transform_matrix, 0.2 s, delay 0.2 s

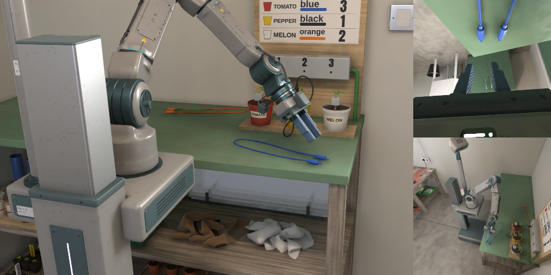R 362 -401 87, -15 -64 -76, 97 -25 1, 30. Base. Camera -915 -595 540, 88 35 -33, 36 -93 -4
matrix: 0.194 0.969 -0.152 0.362 0.731 -0.246 -0.636 -0.401 -0.654 0.012 -0.756 0.087; gripper: 0.030
base: 0.000 0.000 0.000

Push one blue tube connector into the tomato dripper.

matrix: 0.187 0.970 -0.153 0.360 0.728 -0.242 -0.641 -0.402 -0.659 0.009 -0.752 0.058
